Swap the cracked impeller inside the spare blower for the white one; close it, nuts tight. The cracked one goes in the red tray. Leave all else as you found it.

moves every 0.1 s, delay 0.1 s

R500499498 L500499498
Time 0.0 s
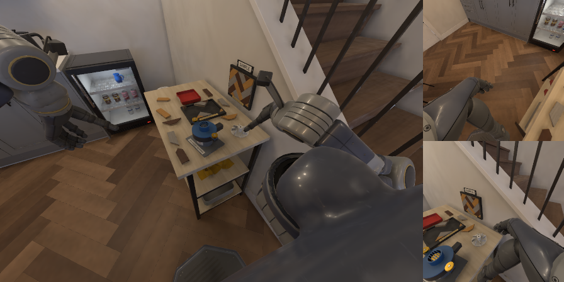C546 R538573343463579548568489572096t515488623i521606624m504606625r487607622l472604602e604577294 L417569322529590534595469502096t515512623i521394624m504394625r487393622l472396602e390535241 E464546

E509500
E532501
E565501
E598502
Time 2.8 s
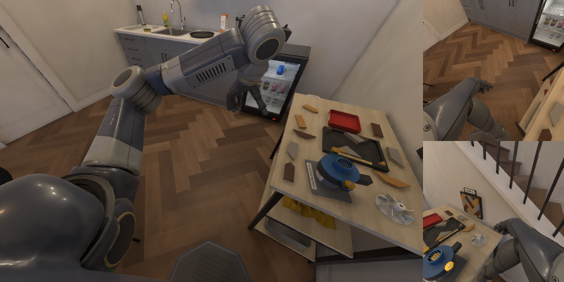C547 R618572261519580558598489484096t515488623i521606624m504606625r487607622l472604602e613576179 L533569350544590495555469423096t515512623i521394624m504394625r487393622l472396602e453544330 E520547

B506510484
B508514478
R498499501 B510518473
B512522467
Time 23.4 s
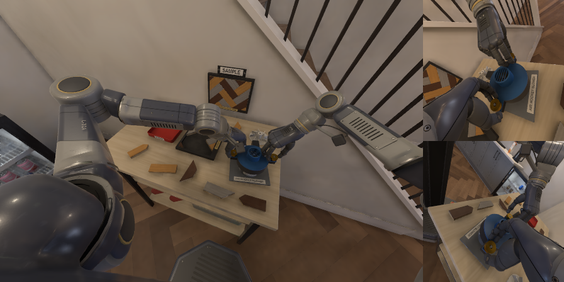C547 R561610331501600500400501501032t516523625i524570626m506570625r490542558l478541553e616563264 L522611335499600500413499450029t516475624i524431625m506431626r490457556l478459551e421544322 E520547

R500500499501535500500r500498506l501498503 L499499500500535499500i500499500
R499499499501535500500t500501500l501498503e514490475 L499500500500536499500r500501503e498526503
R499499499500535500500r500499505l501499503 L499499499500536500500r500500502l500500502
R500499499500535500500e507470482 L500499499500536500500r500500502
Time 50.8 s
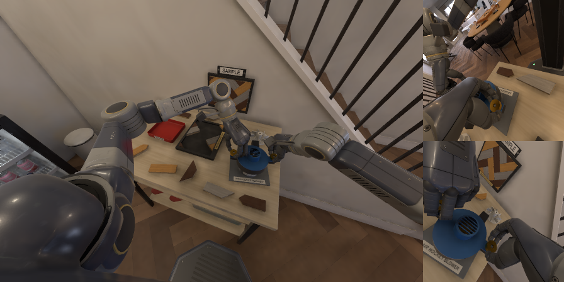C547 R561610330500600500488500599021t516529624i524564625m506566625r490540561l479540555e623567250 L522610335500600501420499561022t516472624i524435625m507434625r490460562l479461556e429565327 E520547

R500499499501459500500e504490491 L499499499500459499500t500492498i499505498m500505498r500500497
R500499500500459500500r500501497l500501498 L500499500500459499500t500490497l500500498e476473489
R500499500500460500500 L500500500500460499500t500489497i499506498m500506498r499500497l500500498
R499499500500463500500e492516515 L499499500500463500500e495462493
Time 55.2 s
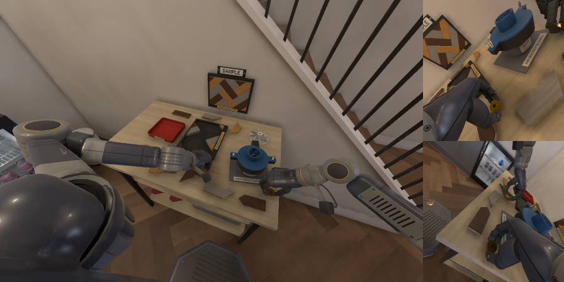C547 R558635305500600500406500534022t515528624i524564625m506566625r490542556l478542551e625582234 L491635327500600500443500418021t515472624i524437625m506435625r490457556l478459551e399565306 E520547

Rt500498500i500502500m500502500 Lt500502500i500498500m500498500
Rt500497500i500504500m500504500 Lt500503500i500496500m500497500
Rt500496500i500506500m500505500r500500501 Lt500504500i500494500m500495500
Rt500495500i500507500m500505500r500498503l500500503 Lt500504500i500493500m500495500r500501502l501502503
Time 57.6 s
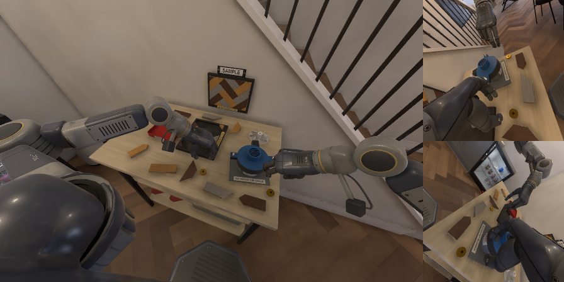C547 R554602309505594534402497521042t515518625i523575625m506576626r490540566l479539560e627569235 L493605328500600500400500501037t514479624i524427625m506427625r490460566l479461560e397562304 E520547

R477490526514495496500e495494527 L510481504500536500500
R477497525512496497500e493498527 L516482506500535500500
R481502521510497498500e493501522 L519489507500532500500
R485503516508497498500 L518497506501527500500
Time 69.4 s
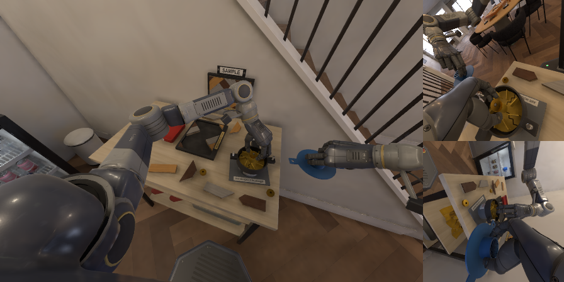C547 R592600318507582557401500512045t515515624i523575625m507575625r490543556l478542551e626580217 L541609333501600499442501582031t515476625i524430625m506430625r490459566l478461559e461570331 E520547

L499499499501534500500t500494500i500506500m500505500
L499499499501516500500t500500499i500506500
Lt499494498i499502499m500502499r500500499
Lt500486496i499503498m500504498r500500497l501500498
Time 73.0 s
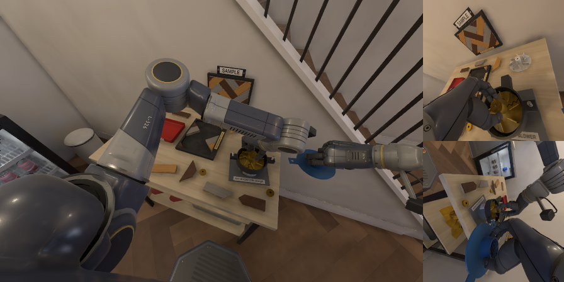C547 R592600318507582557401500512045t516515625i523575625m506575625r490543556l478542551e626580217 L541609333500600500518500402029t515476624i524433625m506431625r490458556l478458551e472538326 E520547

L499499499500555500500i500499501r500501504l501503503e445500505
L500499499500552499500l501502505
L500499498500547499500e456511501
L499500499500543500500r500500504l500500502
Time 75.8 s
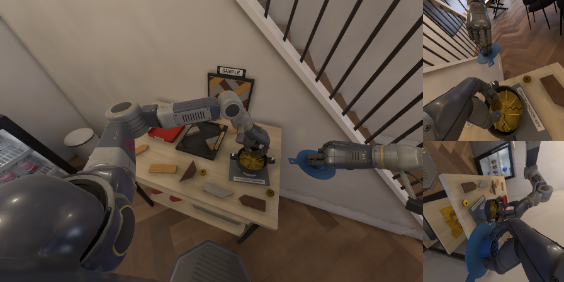C547 R592600318507582557401500512045t515515624i523575626m506575626r490543556l478542551e626580217 L541610333500600500401500485021t514472624i524436626m506437625r490459559l479460554e437563329 E520547

L499499499500459500500
L499499499500457500500t503486496r500499498l500499499
L499500499500453500500e533488505
L500499499500450500500
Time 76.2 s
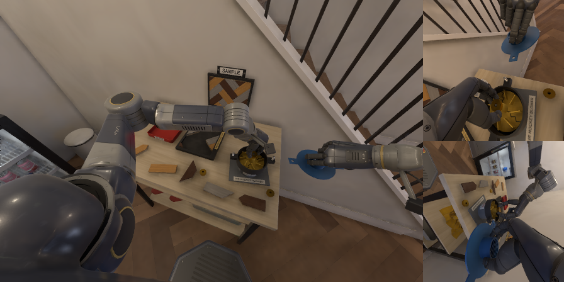C547 R592600318507582557401500512045t515515624i523575626m506575626r490543556l478542551e626580217 L541610333500600500429500429021t515472624i524435626m506437625r490458557l479459552e446557331 E520547

L500499499500447500500e554492500
Re501499502 L500499500500445500500
L500499499500444500500e555492492
L500500499500446500500m500504498r499499499l500499499e551480487
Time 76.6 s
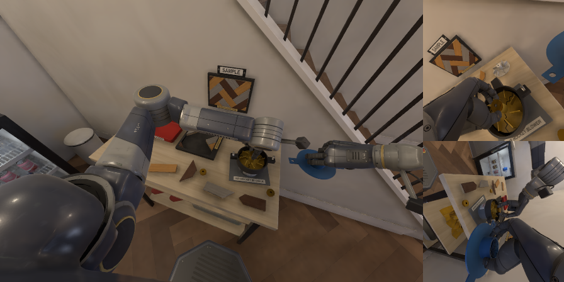C547 R592600318507582557401500512045t515515624i523575626m506575626r490543556l478542551e626580217 L541609333500600500490500400021t514473624i524436626m506437624r490458556l478459552e463555331 E520547

L499500499500451500500e543472484
L499499499500463500500e532476485
L500499500499481500500
L500499500499495500500
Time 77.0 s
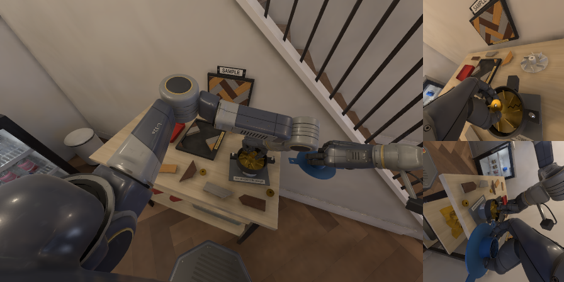C547 R592600318507582557401500512045t515515624i523575626m506575626r490543556l478542551e626580217 L541609333500600501559501419021t514473624i524436626m506437624r490457555l478458551e482545325 E520547

L499499500
hold
Lt503492498i500504498m500503499
L500499500499501500500t500499500i500501500m500501500e499494499
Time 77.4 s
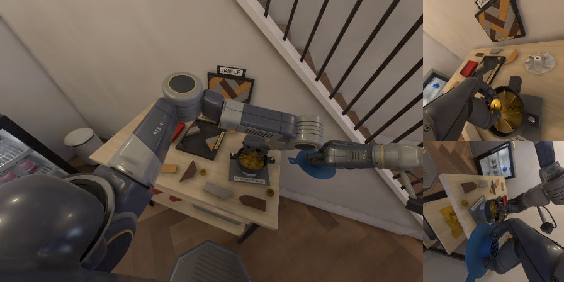C547 R592600318507582557401500512045t515515624i523575626m506575626r490543556l478542551e626579217 L541609333500600501560501420021t513473624i524436626m506437625r490457555l478458551e482545325 E520547

L500499500499510500500t500501500i500499500m500499500e496485498
L500499499499526500500t500502500i500497500m500497500e483482502
L499500499499540500500t500503500i500496500m500496500
L498500499500549500500t500503500
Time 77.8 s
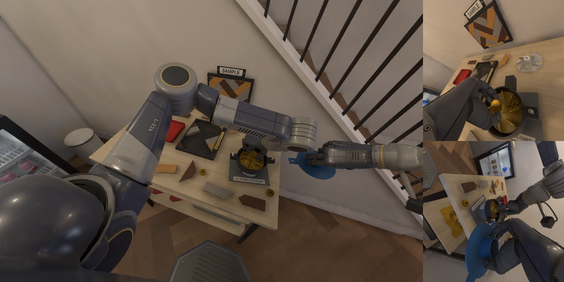C547 R592600318507582557401500512045t515515624i523575626m506575626r490543556l478542551e626580217 L541609333500600500529500404027t513475624i524433626m506433625r490457555l478458551e475539326 E520547

L498500499500554499500t500501500
L499499499499555499500t501500500i500498500m500499500r500502504l501502504e444500507
L499499499500553500500r500501503l500501503
L499499499500549500500t502500500m501499500r500502506l501502505e453507501
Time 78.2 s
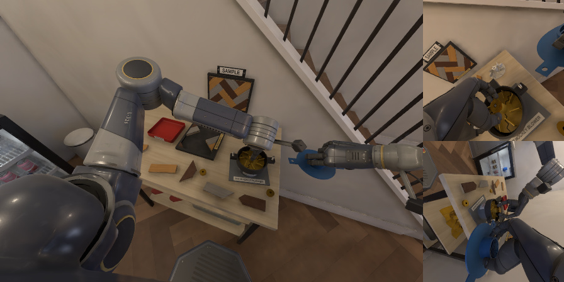C547 R592600318507582557401500512045t515515624i523575626m506575626r490543556l478542551e626579217 L541609333500600500459500409030t513477624i524430626m506432625r490458558l478459553e459538328 E520547

Rt500523496i499489498 L499500499499545500500l500501503
L499499500499541499500l500500503e467515500
L499499501500538499500m500499500r500500502l500500503
L499499500500536499500r500500502l501500502
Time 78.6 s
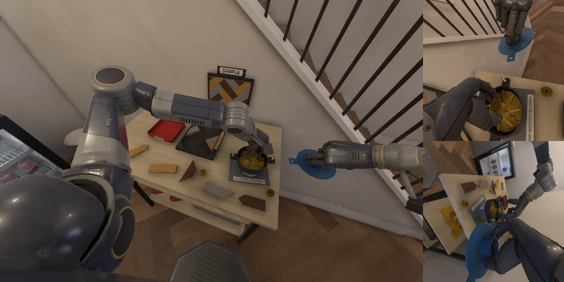C547 R592600318507582557401500512045t514515624i523575625m506575626r490543556l478542551e626580217 L541609333500600500409500459031t515477624i524430626m507431625r490460563l478460557e439545328 E520547

L499500500500536499500r500500502
L499499500500537500500r500500502l501500501e500543504
L500499500500538500500r500500502e511552504
L499500499500543500500e523548503
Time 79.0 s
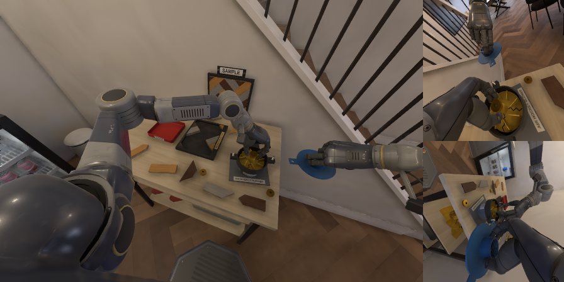C547 R592600318507582557401500512045t514515624i523575625m506575626r490543556l478542551e626579217 L541609333500600500401500513032t515477624i524430626m506430625r490460565l479460559e439562330 E520547

L498501499501549500500
L499500499501553500500
L500500499501555500500t500499500i500503499m500501500
L500500499501552500500t500495500i500507499m500504500e554490499
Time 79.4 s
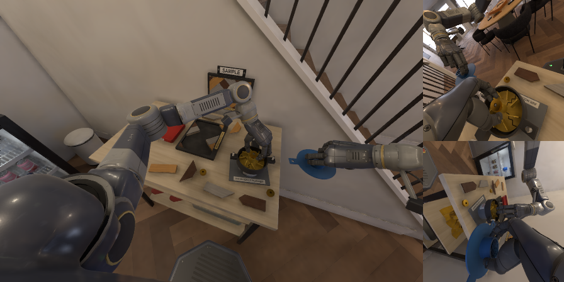C547 R592600318507582557401500512045t514515624i523575625m506575626r490543556l478542551e626579217 L541609333500600500438500578031t515476624i524431626m506430625r490460566l479460559e456570331 E520547

L499499499501546500500i500506500m500504500
Rt502523496 L498498499501530500500t500496500i500504500m500504500
Lt500501500i500499500m500504500
L498499500500489501500m500505500
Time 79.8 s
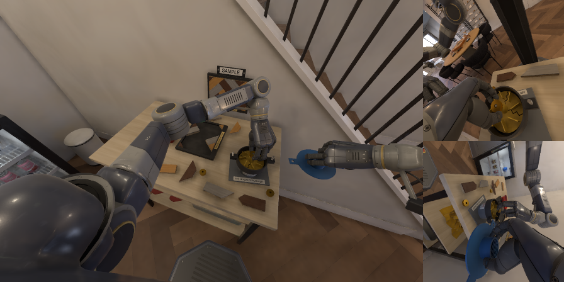C547 R592600318507582557401500512045t515515624i523575625m506575626r490543556l478542551e626580217 L541609333501600500478500598025t516474625i524435626m506435625r490460566l479460559e470567330 E520547

L499500501500470501500t500497500i499502500m500501500e471504504
L498500501501456500500t500490498i499506499m500502498r500500499l500500499
L497500500501448500500t501486496i499509498m500505497r500500497l500500497
L498499499500446499500t502486496m499506497e448504498
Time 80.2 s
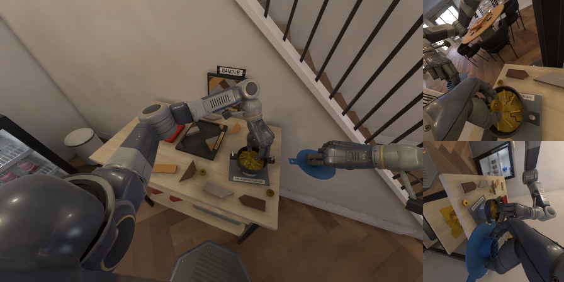C547 R592600318507582557401500512045t515515624i523575625m506575626r490543556l478542551e626580217 L541609333499600501435499576022t514472624i524435626m506435625r490460565l479460559e458569331 E520547

L499499499500447499500t503487497i499509498m499507498r500500497
L499499499500450499500t504487497r500500497l501499498e467484497
L499499499500455499500l501499498
L499499499500459499500t504486496m500505498r500500497l501499498
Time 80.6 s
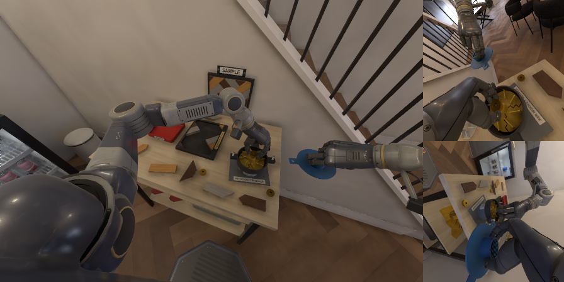C547 R592599318507582557401500512045t515515624i523575625m506575626r490543556l478542551e626579217 L541609333499600500400499503021t514472624i524436626m506437625r490460561l479460555e438564330 E520547

L499499498500461499500l500500498e497483500
Rt503523496 L499499498500460499500i498509497r500499497l500500498
L499499498500460500500
L500499498500457500500r500499498l500499498
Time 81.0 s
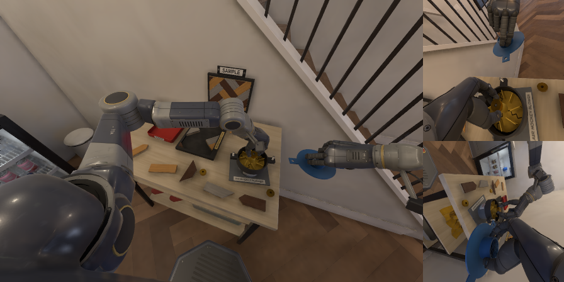C547 R592600318507582557401500512045t516515625i523575625m506575625r490543556l478542551e626579217 L541609333500600500416500446021t514472624i524435626m506437625r490459558l478459553e440557330 E520547

L500499499500453500500e538488504
L500499499500450500500
L500499499500446500500r500499499e554495500
L500499499500444500500
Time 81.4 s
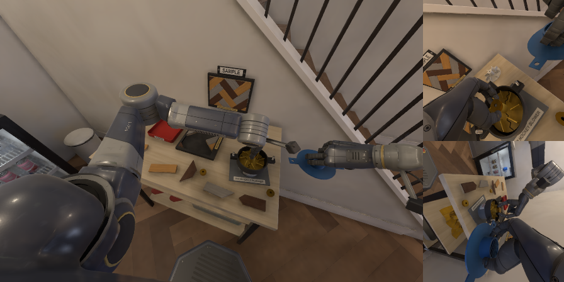C547 R592600318507582557401500512045t516515625i523575626m506575625r490543556l478542551e626579217 L541609333501600500464500407021t514472624i524436625m506437625r490459557l478458551e453554331 E520547

L500499499500444501500e557489490
L500499499500447501500e550473485
L500499499500452501500t505486497i499508498m500504499r500499500e544468481
L500498499500467500500t503493499i499504499m500502500e528476485
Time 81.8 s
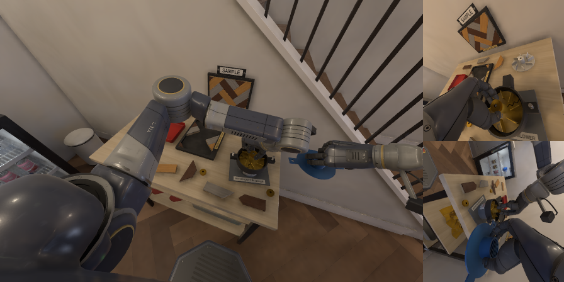C547 R592600318507582557401500512045t516515625i523575626m506575625r490543556l478542551e626579217 L541609333500600500549500413021t513472624i524436625m506437625r490458556l478458551e479545326 E520547

Rt501523495 L500498500500487500500t500501500i500499500m500500499r500501500e512487492
L499499500499509500500t500502500i500499500m500499500r500501500e495489499
L499499500499528500500t501503500i500497500m500498500
L499499499500542500500t501503500i500497500m500497500e468488507
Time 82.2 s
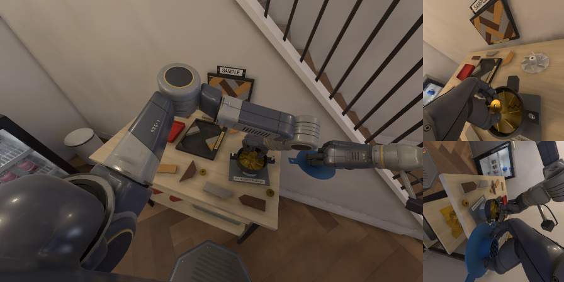C547 R592600318507582557401500512045t516515624i523575626m506575625r490543556l478542551e626580217 L541609333500600500542500409026t513475624i524434626m506435625r490458556l478458551e478539325 E520547

L499500499500551500500
L498500499500555500500t500501500e450493507
L498499499500555500500t501500500i500498500m500498500r500500503l500501501
L498499499500552500500t501499500r500501503l501502505e449503503
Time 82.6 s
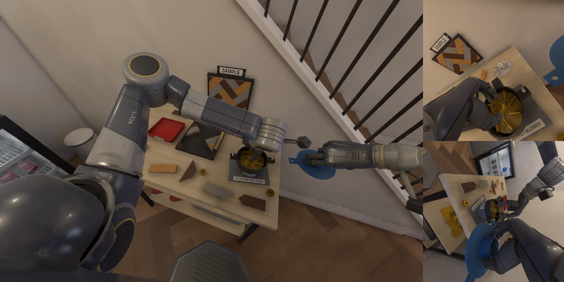C547 R592600318507582557401500512045t516515624i523575626m506575625r490543556l478542551e626579217 L541609333500600500465500406030t514477624i524431626m506432625r490459557l478459551e458536328 E520547

L499500499500547500500r500501507l500501504
L499500499499543500500m501499500l500501502e464510500
L499499499499539500500l500500502
Rt500523496 L499499500500537499500r500500502
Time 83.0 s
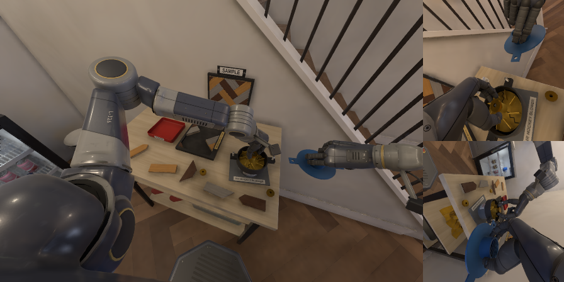C547 R592600318507582557401500512045t516515624i523575626m506575625r490543556l478542551e626579217 L541609333499600500418499442031t514476624i524430626m506431625r490460563l478460555e445538328 E520547

L499499500500536499500r500500502
L499499501500536499500l500500502
L499499500500537500500e500554506
L499500499500538500500e511561505
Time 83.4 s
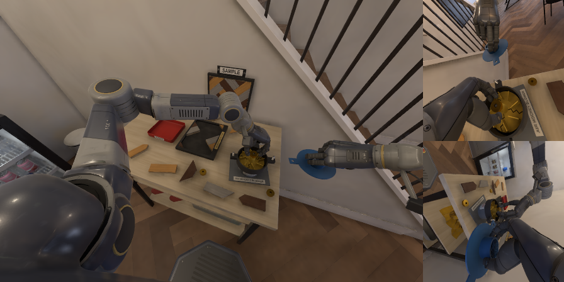C547 R592600318507582557401500512045t515515624i523575625m506575626r490543556l478542551e626580217 L541609333500600500400500500031t514476624i524430626m507430625r490460565l478460558e438557330 E520547

L499501499500543500500l501501501e524555502
L499500500501550500500
L499500499501554500500
L499501498501555500500t501498500i500503499m500502500e551493502
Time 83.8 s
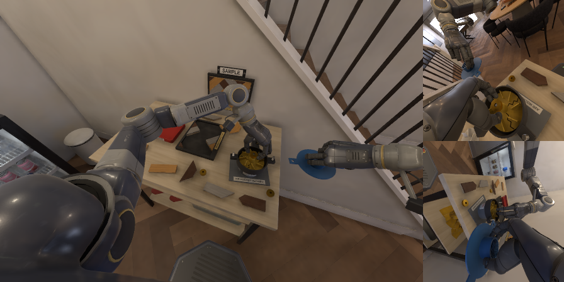C547 R592600318507582557401500512045t515515624i523575625m506575626r490543556l478542551e626580217 L541609333500600500424500565031t514476624i524430626m507430625r491460566l479461559e452572331 E520547

L499499499501551500500t501495500i500506499m500504500
L499498500501544500500i500505500e550484497
L499499499500529500500t500499500i500503500m500504500
Li499500500m500499500
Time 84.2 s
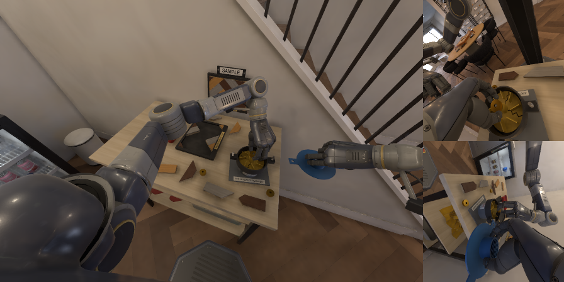C547 R592600318507582557401500512045t515515624i523575625m506575626r490543556l478542551e626580217 L541609333501600499477501597025t516474625i524434625m507434625r491460566l479461559e469566330 E520547

L498499500t499494499i499501500m500501500
Lt500488497i499504499m499503499r500500497l500499498
Lt501485496i499507498m499506498l501500497
Lm500507497r500500497l501500497
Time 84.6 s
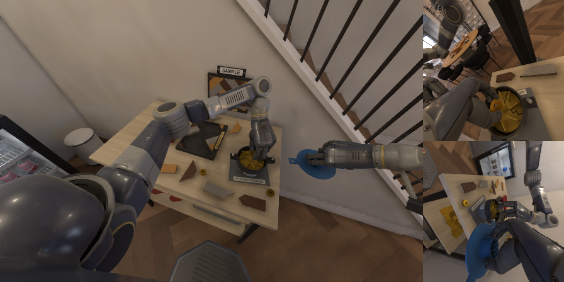C547 R592600318507582557401500512045t515515624i523575625m506575626r490543556l478542551e626579217 L541609333501600500479501598023t515472624i523434625m506434625r491460564l479461558e470566330 E520547

L499499499501499500500i499507498r500500497l501500498
L499499499501485500500t500487497m500507498l500500498
L499500499500468500500r499500497l500500498e465507504
L498500500500455500500t500486496r499500497l500500498
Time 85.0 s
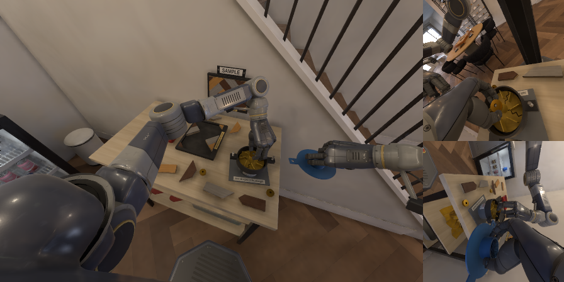C547 R592600318507582557401500512045t515515624i523575625m506575626r490543556l478542551e626580217 L541609333500600500457500590022t515472624i524435625m506435625r490460560l479461554e463568331 E520547

L499500500500448500500e450507501
L499499500500447499500r500499498l500499498
L499499500500448499500e459492497
L499500500500451499500
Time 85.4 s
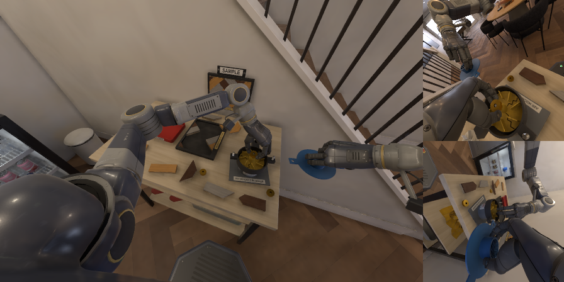C547 R592600318507582557401500512045t515515624i523575625m506575626r490543556l478542551e626580217 L541609333500600500410499543022t515472624i524435625m506434625r490460558l479460552e447569331 E520547

L499499500500456499500r500499499l500499499
L499499500499460499500
Rt502523495 L499500500499460500500
L499500500500460500500r500499499l500499499
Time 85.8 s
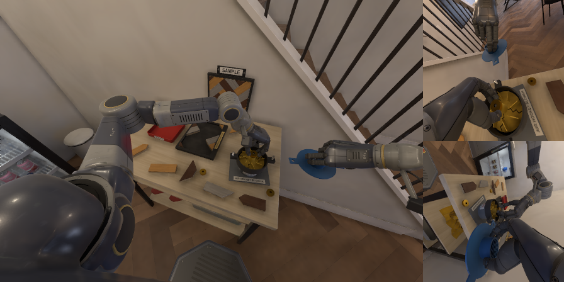C547 R592599318507582557401500512045t515515624i523575625m506575626r490543556l478542551e626579217 L541609333500600500404500472022t515472624i524435625m506434625r490459557l478459551e437558330 E520547

L499500500500459500500
L499499500500457500500
L499499500500455500500
L499500500500451499500
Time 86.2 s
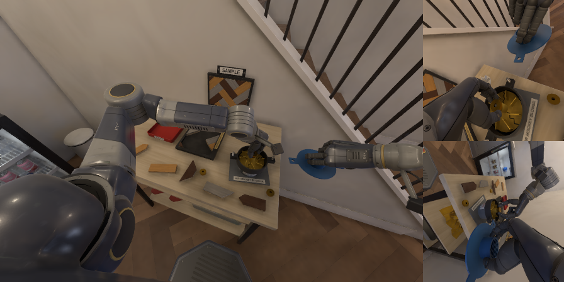C547 R592600318507582557401500512045t515515624i523575626m506575626r490543556l478542551e626579217 L541609333500600500432500426022t515472624i524435625m506434625r490458556l478458550e444553331 E520547

L499500500500447499500e554495499
L499499500500444500500
L499499500500444501500e556496491
L499500500499448500500e549482486
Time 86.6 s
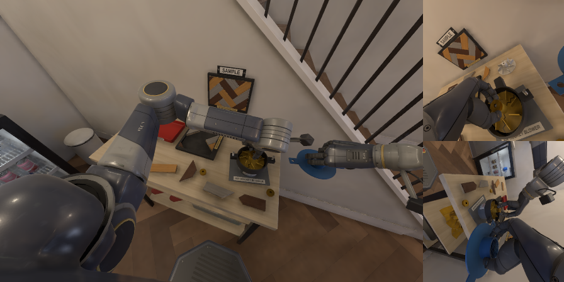C547 R592600318507582557401500512045t515515624i523575625m506575626r490543556l478542551e626579217 L541609333500600500516500401022t514472624i524436625m506435625r490458556l478458550e471551329 E520547

L498500499500453500500t502487497i499505499r499499500e541473483
L498499499500467500500t501493499i500502500m500503499e527478486
L499499499500487500500t500501500i500499500m500499500r500501500e511486492
L499500500500510500500t500502500i500499500m500499500r501501500e496484497
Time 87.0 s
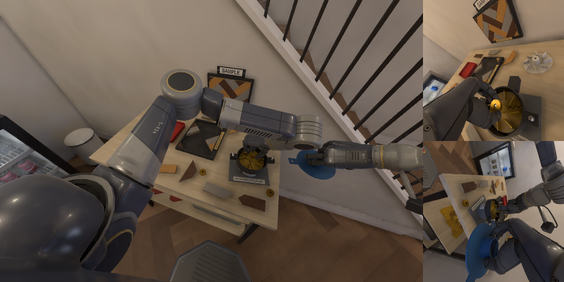C547 R592600318507582557401500512045t515515624i523575625m506575626r490543556l478542551e626580217 L541609333500600500559500420023t514472624i524435625m506434625r490457556l478458550e482544325 E520547

L498500500500529500500t500503500i500497500m500498500
L498500499500542500500m500498500
L498500499499551500500m500498500
L499499499499555500500e448496509
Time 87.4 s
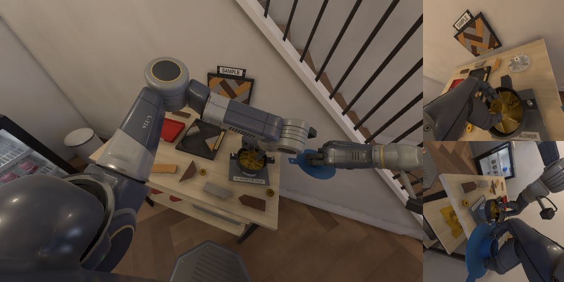C547 R592600318507582557401500512045t515515624i523575625m506575626r490543556l478542551e626580217 L541609333500600500506500400029t514476624i524432625m506431625r491458556l478458550e469538327 E520547

L499499499500555499500t500501500i500499500m500499500r500502502l500500503
L499499499500553499500r499501506l500501503e446505504
L499499499500549499500t501500500i500499500l501502506
L499499499500545499500t501500500i500499500r500500503l500501503e461511500
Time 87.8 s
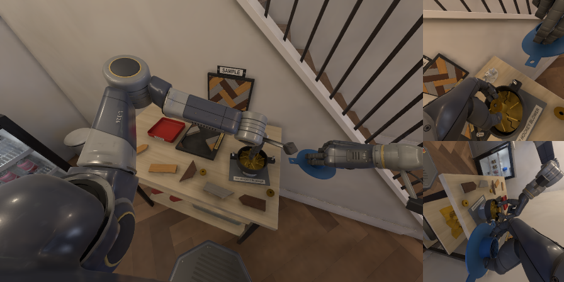C547 R592600318507582557401500512045t515515624i523575625m506575626r490543556l478542551e626580217 L541609333499600500440499420030t514476624i524431625m506431625r490460560l478459553e452538328 E520547

L499499500500540499500r500500502l501502503
L500498501500537499500r500500502l501501503
L500499500500536499500r500500502l501501503
L499499500500536499500r500500502e491539504
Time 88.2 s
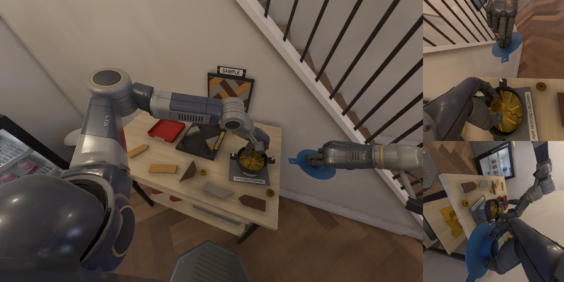C547 R592600318507582557401500512045t515515624i523575625m506575626r490543556l478542551e626580217 L541609333500600500403500474031t515476624i524430625m506430625r490460564l479461558e438547329 E520547

L499500500500537500500r500500502l500500501e501552505
L499500499501539500500r500500502e514558504
L499500499501544500500e527552502
L499500499501550501500
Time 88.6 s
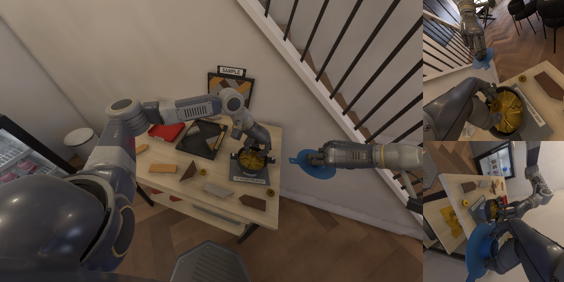C547 R592600318507582557401500512045t515515624i523575626m506575626r490543556l478542551e626579217 L541609333500600500403500524031t515476624i524430625m506430625r490460566l479461559e439564330 E520547

L499501499500554501500
L499500499500555500500t500496500i500503500m500503500e552491502
L499499499501550500500t500495500i500505500m500505500
L499498500501543500500t500495500i500505500m500505500e545484495
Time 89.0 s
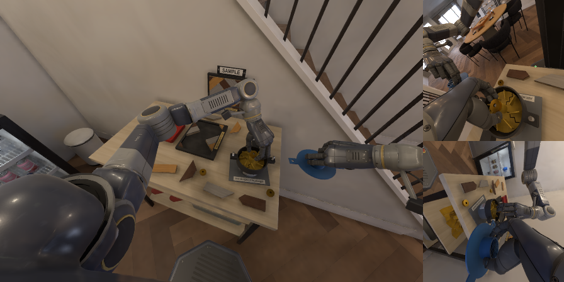C547 R592600318507582557401500512045t515515624i523575626m506575626r490543556l478542551e626579217 L541609333500600500456500590026t515474625i524433625m506433625r490460566l479461559e463569331 E520547

L499499499500527500500t500501500i500505500m500505500
L499499499501508500500t499498499i500501499m500501499
L498499500501485500500t499491498i499503499m500502499r500500499l500500499
L498500501501466500500t500484496i499504499m500504498r500500497l500500497e465508505
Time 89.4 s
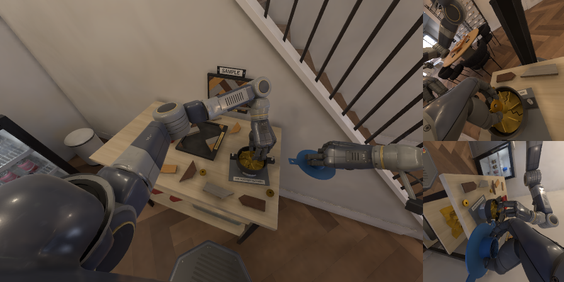C547 R592600318507582557401500512045t515515624i523575626m506575626r490543556l478542551e626580217 L541609333500600500469500595024t515474625i524435625m506435625r490460566l479461559e467568330 E520547

L498500500501454500500t501483496i499506499m500506498l501500497
L499499499500448500500i499507498r500500497e450505501
L499499500500447499500m499508497r500500497l501499498
L499499500500448499500l501499498
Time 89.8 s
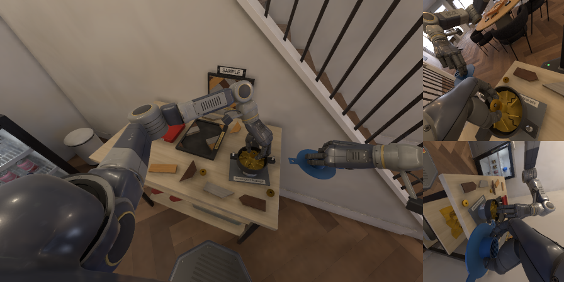C547 R592600318507582557401500512045t515515624i523575626m506575626r490543556l478542551e626579217 L541609333499600500419499558022t515472624i524436625m507435625r490460563l479461556e452569331 E520547

L499499500500452499500t502486496r500500497l500500498e471484497
L500499500500457499500l500500498
L500499500499459499500r500499497l500500498
L499499500499460499500e500485501
